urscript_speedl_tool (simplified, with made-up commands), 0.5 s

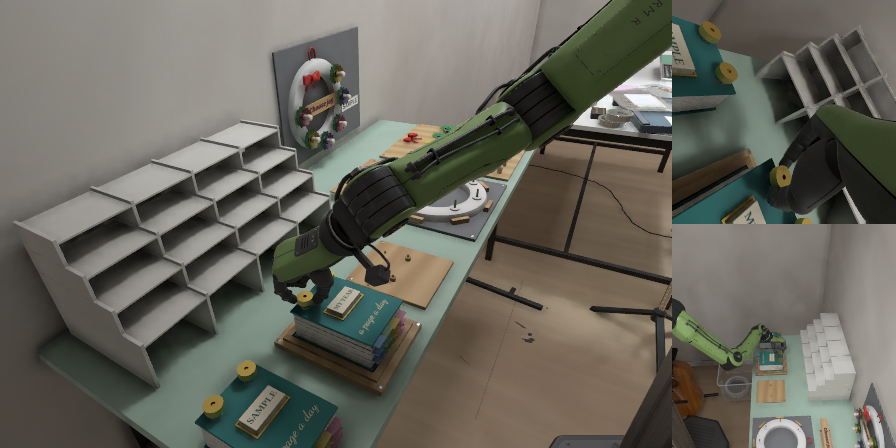R -69 439 495, -1 95 31, -100 -2 3, 11, tips 15 29 125, 15 66 126, 6 43 74, -10 40 66. Base. Camera 518, -3 53 85, 100 5 0

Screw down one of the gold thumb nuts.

speedl(in_tool([-0.003, 0.002, -0.001, 0.03, 0.22, 0.37]), a=5)
rq_move(255)
set_thumb([0.001, 0.024, -0.009])
set_index([0.004, -0.026, -0.009])
set_middle([0.001, 0.000, -0.010])
set_ring([0.000, 0.000, -0.008])
set_base([0.000, 0.000, 0.000])
